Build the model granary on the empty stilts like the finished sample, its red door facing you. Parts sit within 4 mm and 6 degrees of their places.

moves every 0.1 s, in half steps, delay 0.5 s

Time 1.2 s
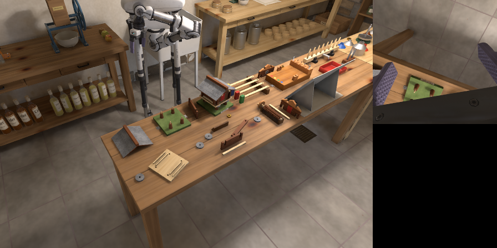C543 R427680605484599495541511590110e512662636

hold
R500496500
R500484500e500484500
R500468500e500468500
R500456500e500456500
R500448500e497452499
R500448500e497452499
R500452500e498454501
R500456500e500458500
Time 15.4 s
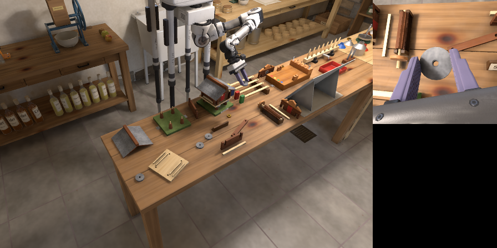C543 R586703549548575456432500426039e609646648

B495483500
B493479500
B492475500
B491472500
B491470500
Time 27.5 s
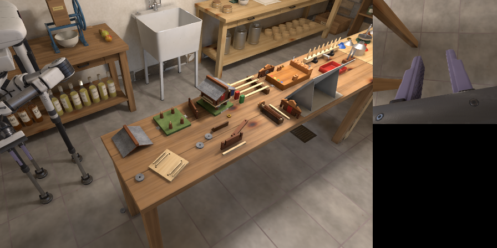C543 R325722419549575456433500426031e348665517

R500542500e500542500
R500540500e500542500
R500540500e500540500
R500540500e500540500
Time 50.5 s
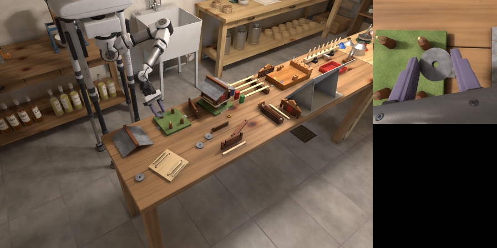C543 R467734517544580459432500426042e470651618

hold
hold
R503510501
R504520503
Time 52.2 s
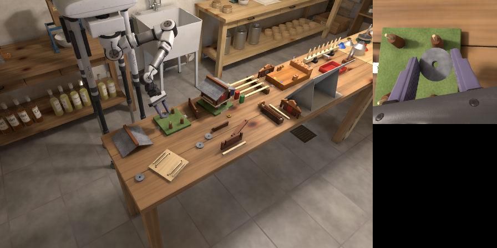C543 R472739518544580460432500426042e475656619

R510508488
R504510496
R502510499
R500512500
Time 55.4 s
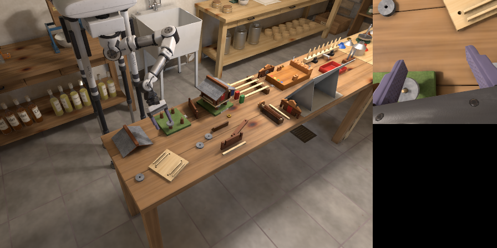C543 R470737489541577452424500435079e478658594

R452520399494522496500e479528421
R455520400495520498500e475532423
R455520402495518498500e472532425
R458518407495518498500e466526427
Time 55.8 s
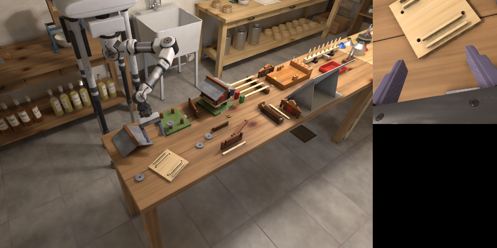C543 R460741467535575444415500448079e477665576

R463516420496514500500
R471512436497510499500
R479506453497506499500
R485508465
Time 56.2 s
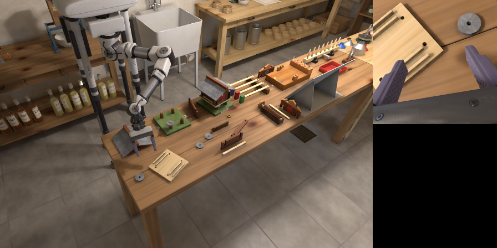C543 R450745446527572437408500461079e471671559

R493504481
hold
hold
hold
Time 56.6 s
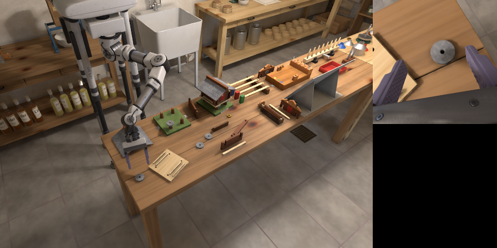C543 R443748432522571433405500469079e465675548

hold
hold
R506514490500500500480
R510528479
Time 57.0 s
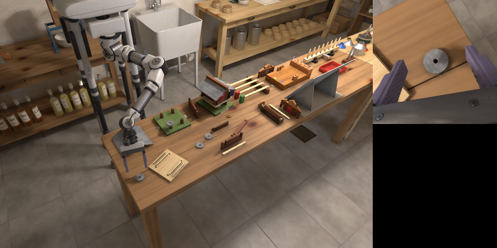C543 R442749430522571433405500469079e463676546

R510542479
R508544485
R504540494
R501528497
R500516500
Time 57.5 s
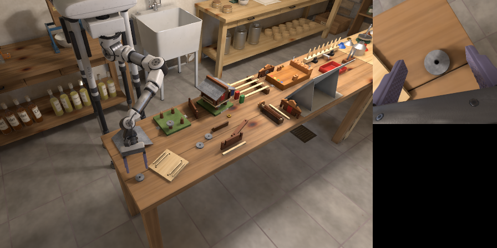C543 R443752428522571433405500469079e463679545

hold
hold
R500500500500502500472
hold
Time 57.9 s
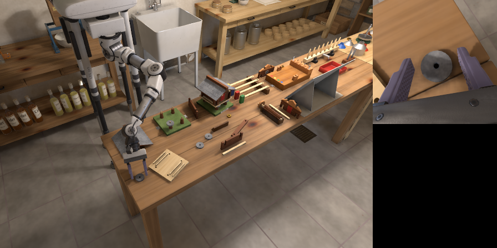C543 R444760426522571433405500469059e461684543

R500500500500500500500
hold
R500500500
hold
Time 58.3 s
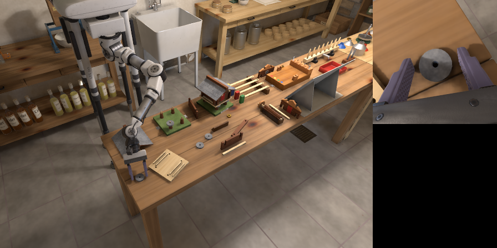C543 R444760426522571433405500469059e461685543

hold
hold
hold
hold
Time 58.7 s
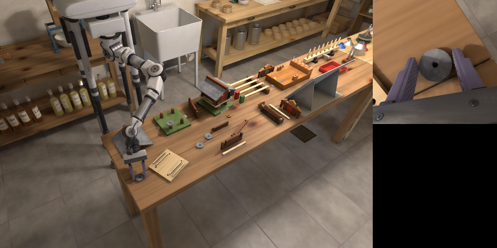C543 R444760426522571433405500469040e461685543

R503480505
R505460515500498500500
R517452543500494500500e529458535
R528458571500492500500
R540466590500490500500
R542470598500486500500e542468580
R544474601500484500500e537466582
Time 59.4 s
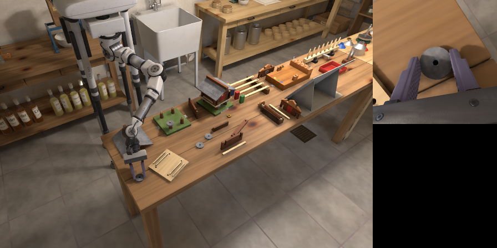C543 R445757427522571433405500469039e462682545

R543478604500482500500
R545480603501482502500
R545478603503482501500
R545480603502480499500e517472583
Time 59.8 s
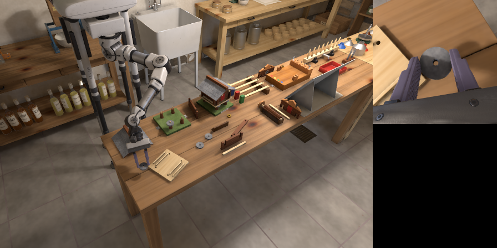C543 R452749444527570434408500462039e471675559

R545480603500480500500e511472586
R545480603500480500500e508472592
R545480603500480500500e502472595
R542478602500482500500
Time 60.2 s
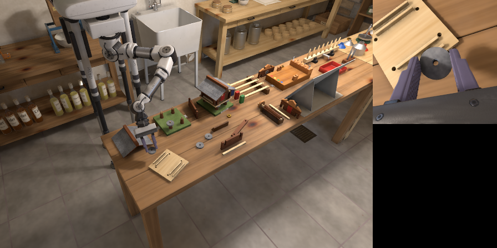C543 R460744463534571438412499452039e477670578

R543480604500482500500
R545480603502484499500e485472599
R544482601502486499500e477468597
R540486598500488500500e470470597
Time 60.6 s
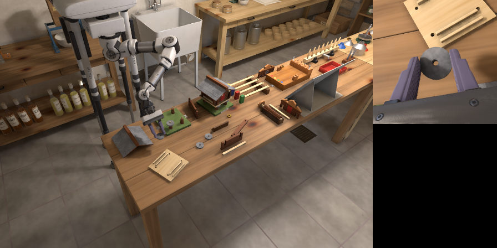C543 R469740485542571443420500440039e479664597

R537494593500488500500e469480589
R533502580e469488578
R527512563501496502500e474498564
R518520540e484508539
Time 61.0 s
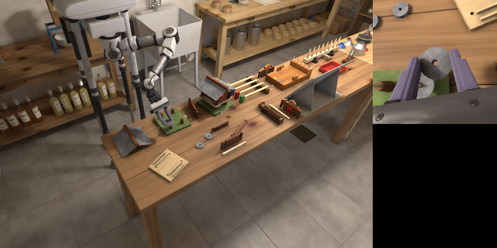C543 R478736506549570449428500431039e476658618

R509522522e494514519
R504514509e499510507
Re501504502
hold
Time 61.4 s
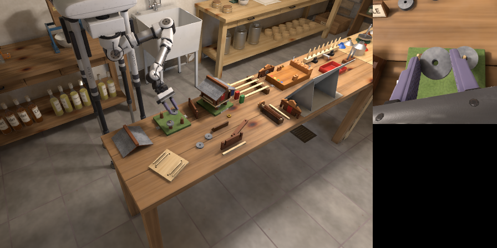C543 R486735525552570452432500426039e470656635

hold
R507502492
R517504485
R523506479
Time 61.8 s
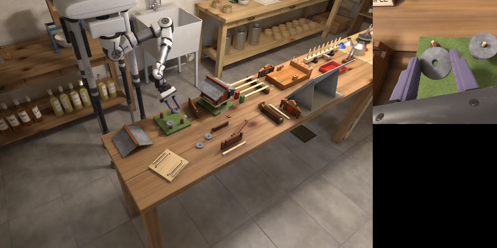C543 R488738529552571453433500426039e469658637

R527506478
R525506479e510502475
R522508482
R515508486
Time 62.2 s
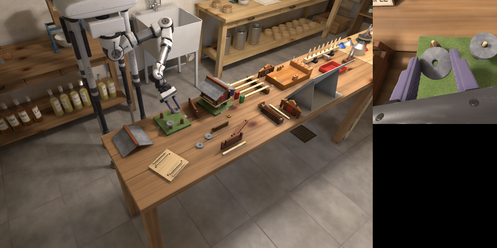C543 R489738528552571453433500426039e470658636

R507508492
R503508496
R502510499
R500514500
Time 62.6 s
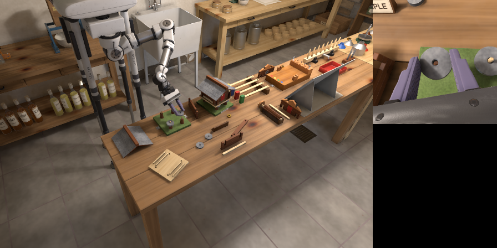C543 R494740524552571453433500426039e472659632

R500516500
R500518500
R500516500
R500514500
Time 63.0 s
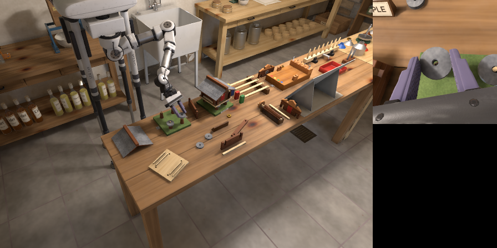C543 R496742522552571453433500426039e473661631

R500510500
Re501498497
hold
hold
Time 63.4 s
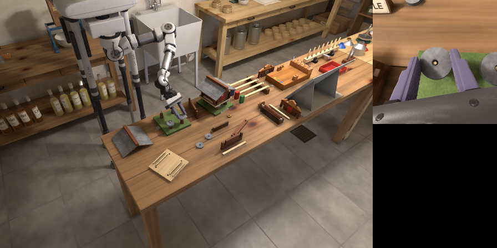C543 R496745522552571453433500426039e474665631

R500502500
R500504500
hold
hold
